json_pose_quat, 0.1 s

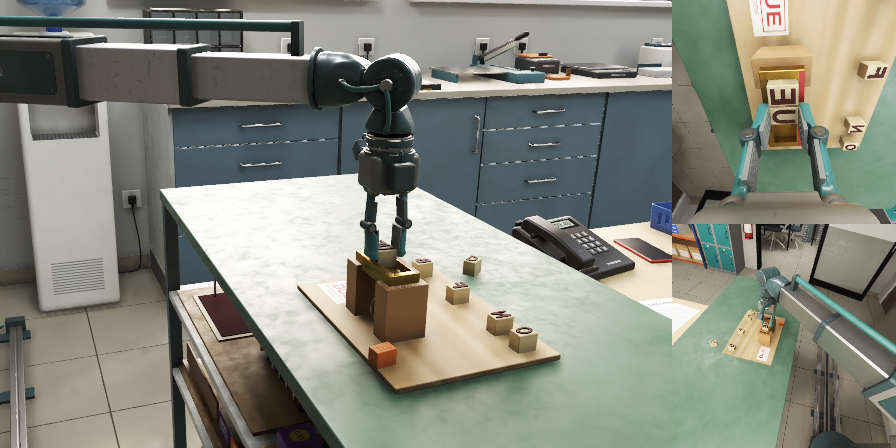R 649 -478 122, 0 -1 -100, 100 0 0, 29. Base. Camera 196 -1323 469, 39 87 -31, 92 -40 3
{"arm": {"position": [0.649, -0.478, 0.122], "rotation": [0.004, 0.708, 0.706, -0.002], "gripper": 0.029}, "base": [0.000, 0.000, 0.000]}

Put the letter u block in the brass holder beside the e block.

{"arm": {"position": [0.649, -0.477, 0.119], "gripper": 0.016}}
